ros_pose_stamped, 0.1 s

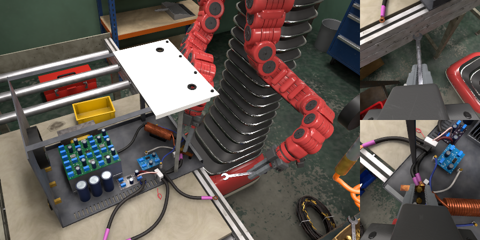R 474 288 64, 41 28 -87, 56 -83 0, 22. L 291 481 22, 53 -26 -81, -43 -90 0, 9. Camera 856 863 916, -37 -59 -72, -87 48 6
right_pose: {position: {x: 0.4744, y: 0.2882, z: 0.0642}, orientation: {x: -0.924, y: -0.282, z: -0.246, w: 0.078}}
right_gripper: {position: 0.0217}
left_pose: {position: {x: 0.2905, y: 0.4805, z: 0.0225}, orientation: {x: 0.927, y: -0.209, z: 0.302, w: 0.070}}
left_gripper: {position: 0.0093}

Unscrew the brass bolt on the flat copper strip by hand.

right_pose: {position: {x: 0.4744, y: 0.2887, z: 0.0650}, orientation: {x: -0.947, y: -0.193, z: -0.253, w: 0.052}}
left_pose: {position: {x: 0.2905, y: 0.4805, z: 0.0227}, orientation: {x: 0.927, y: -0.209, z: 0.303, w: 0.070}}
left_gripper: {position: 0.0000}
